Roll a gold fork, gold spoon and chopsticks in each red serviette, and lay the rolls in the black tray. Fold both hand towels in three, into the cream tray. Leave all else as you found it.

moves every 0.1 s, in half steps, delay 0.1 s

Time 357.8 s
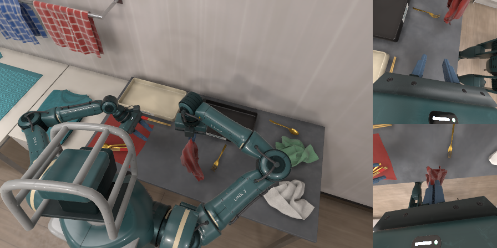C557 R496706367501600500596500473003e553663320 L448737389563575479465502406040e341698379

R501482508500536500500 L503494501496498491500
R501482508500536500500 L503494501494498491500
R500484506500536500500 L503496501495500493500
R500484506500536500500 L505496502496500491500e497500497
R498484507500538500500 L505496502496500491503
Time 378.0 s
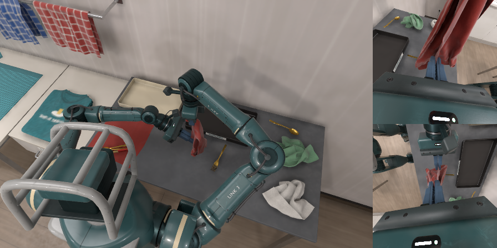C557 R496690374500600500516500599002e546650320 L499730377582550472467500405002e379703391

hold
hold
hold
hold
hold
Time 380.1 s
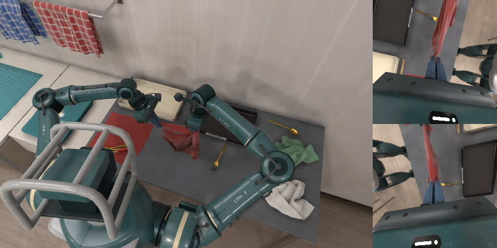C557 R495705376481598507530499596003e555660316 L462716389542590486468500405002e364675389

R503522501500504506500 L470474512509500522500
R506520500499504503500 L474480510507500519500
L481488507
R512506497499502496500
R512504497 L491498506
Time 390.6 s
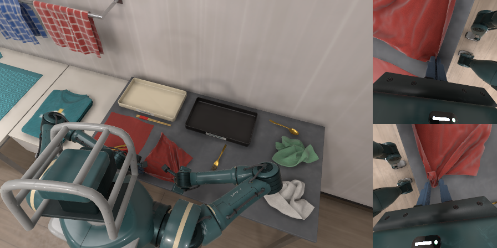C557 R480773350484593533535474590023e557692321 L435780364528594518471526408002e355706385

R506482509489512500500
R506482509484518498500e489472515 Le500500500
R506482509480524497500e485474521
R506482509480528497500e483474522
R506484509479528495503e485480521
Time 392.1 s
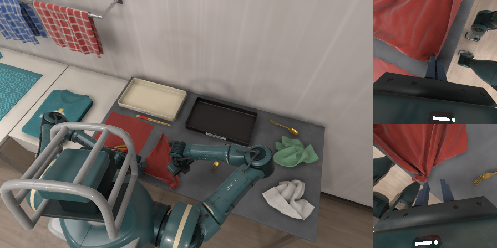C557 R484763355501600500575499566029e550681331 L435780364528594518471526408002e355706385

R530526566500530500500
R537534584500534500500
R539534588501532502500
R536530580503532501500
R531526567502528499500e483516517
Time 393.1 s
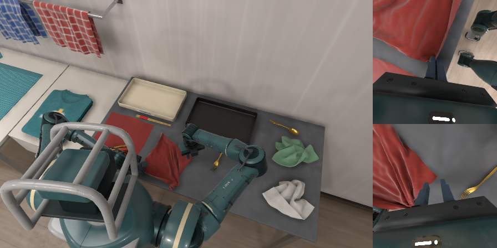C557 R495772380500600501594500534029e546688334 L435780364528594518471526408002e355706385

hold
R497508499
R495516498
R493520498
R493522498
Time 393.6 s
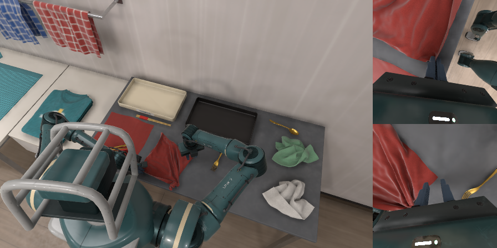C557 R494774380500600500594500534029e546689335 L435780364528594518471526408002e355706385

R493524498
R493522498
R495518498
R495514498
R497510499
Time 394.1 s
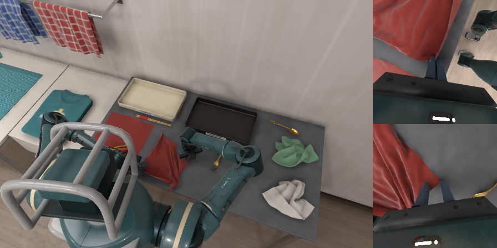C557 R492780380500600500594500534029e544692336 L435780364528594518471526408002e355706385

hold
hold
R497506499500500500494
R497506497499500498490
R495506498
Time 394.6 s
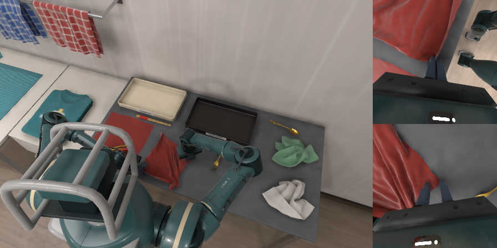C557 R491780380500600500594500534020e544693336 L435780364528594518471526408002e355706385

R497506497500500500491
R494506496
R495506498499500498497
R494506496
R494506496500500500495
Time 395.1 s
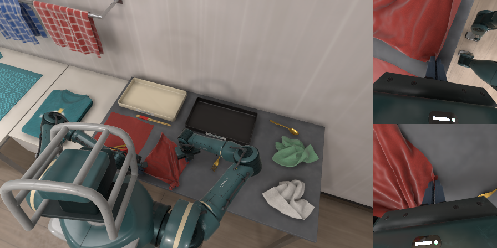C557 R490780379500600500594500534004e543693337 L435780364528594518471526408002e355706385

R494506496
R496506495
R497506497
hold
hold
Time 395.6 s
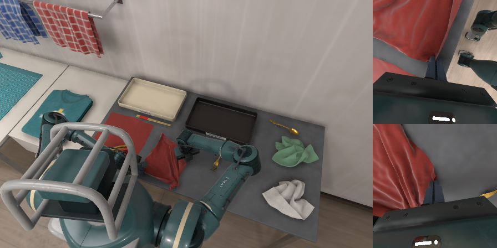C557 R489780379500600501594500534002e543693337 L435780364528594518471526408002e355706385

hold
R499506498
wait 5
R508502503
R515496511
R522492517
R524488518
R525490520
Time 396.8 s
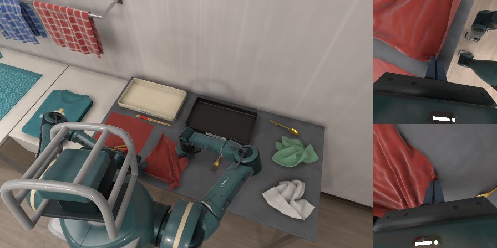C557 R492779381500600500594500534002e544692336 L435780364528594518471526408002e355706385

R522492524
R522496528500498500500
R522498530500494500500
R521500532499492498500
R519500533499490498500
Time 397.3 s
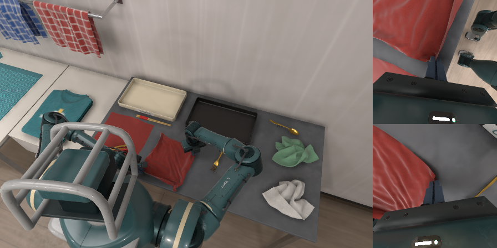C557 R498778388500600500593500536002e544692336 L435780364528594518471526408002e355706385

R518500529500488500500
R516500524502490499500
R508500514502494499500
hold
hold
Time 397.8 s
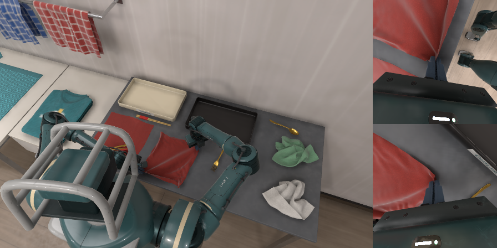C557 R502778395501600500590499544002e542693338 L435780364528594518471526408002e355706385

hold
R504500500
R508500503
R509500505
R508500503
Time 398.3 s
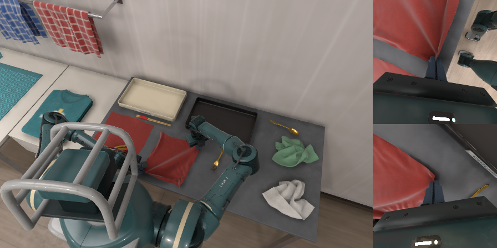C557 R503778395500600501590499544002e542693338 L435780364528594518471526408002e355706385

hold
hold
hold
R505500502
R508500503
R510500505
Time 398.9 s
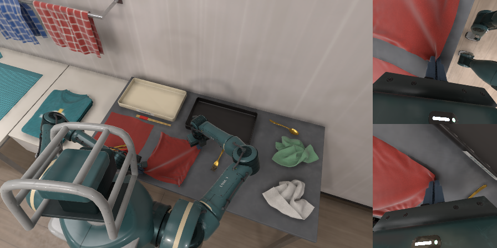C557 R504778396500600501590499544002e542693338 L435780364528594518471526408002e355706385

R508500503
R505500502
hold
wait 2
R503500503
R508500503
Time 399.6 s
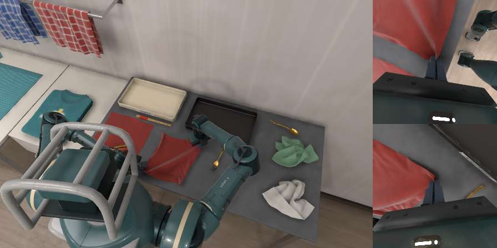C557 R505778397500600500590499544002e542694338 L435780364528594518471526408002e355706385

R508500503
R508500503
R505500502
hold
hold
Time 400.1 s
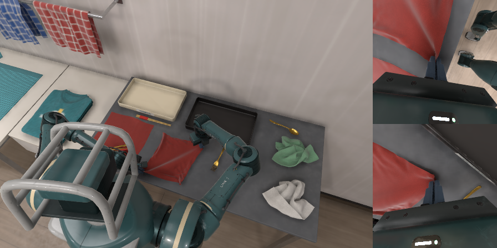C557 R507778397500600500590499544002e543694337 L435780364528594518471526408002e355706385

R502504499
R503508501 L500502500
R501510502
R500508500500500500514 L500502500500500500515
R500504500500500500507 L499502498500500500507
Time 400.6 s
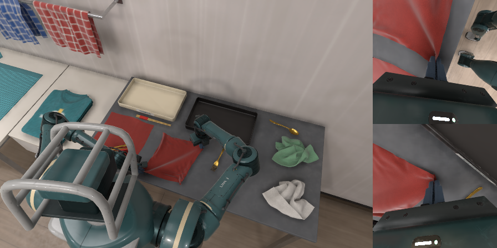C557 R507779397500600500590500544002e542695338 L436780364528594518471526408003e355706385

L499502498
R500500500500500500497
hold
R500500500
R500500500500500500510 L500502500500500500509
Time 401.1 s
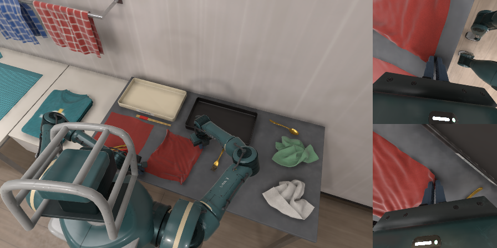C557 R507780397500600500590500544006e542695338 L435780364528594518471526408007e355706385

hold
hold
hold
L498504494498500501503
R503498503 L494502490
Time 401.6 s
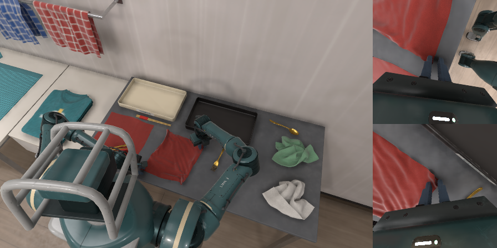C557 R507780397500600500590500544016e542695338 L436780364528594519471527408017e355706385

R509494505500500500504 L488502485498500501503
R514492508 L484498487
R517488506500502500506 L483494489498500501503
R515484500500506500500 L485486500498500505500
R515478494500512500500 L484478508495500510500
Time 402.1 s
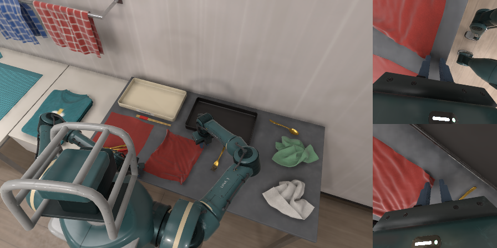C557 R511777399500600500591500542022e543694337 L432778362526595517471525408022e352705384

R515470488500522500500e516476487 L483470517491500514500
R516462487500530500505e518470485 L483462522487500520505e509448512
R516460485500534500500 L484460524484500526500
R516462485500536500500 L484458524484500526500
R513468489500534500500 L486464518487500520500
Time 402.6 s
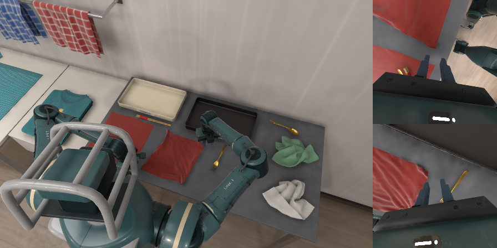C557 R515767395500600501599499516027e548687332 L427768368508600505468508406027e354693387

R510474492500530500500 L488472513489500515500
R505484496500518500500 L495484509493500509500
R502496499500506500503 L499496503498500505503
R500500500
hold
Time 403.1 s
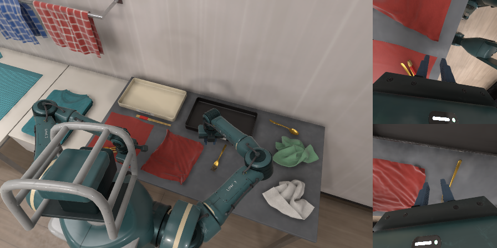C557 R517764394501600501600499501030e550685331 L426765370500600500467500405030e355690387

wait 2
L500500500 B500501500
B500504500
B500509500
B500515500
B500519500
